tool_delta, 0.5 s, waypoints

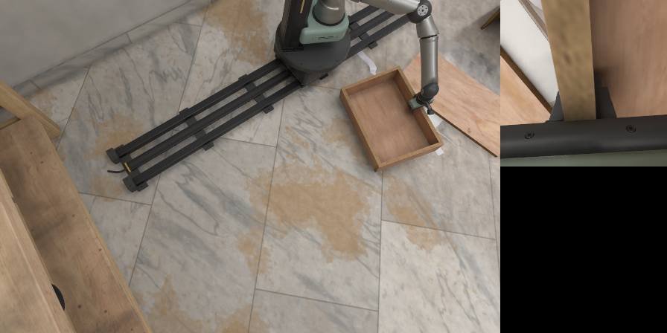R 953 1474 846, 21 97 6, -93 22 -30, 18. Base. Camera 1586, 2 95 32, 100 -3 0

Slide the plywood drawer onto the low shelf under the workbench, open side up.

R502551319537500500482 B500500500
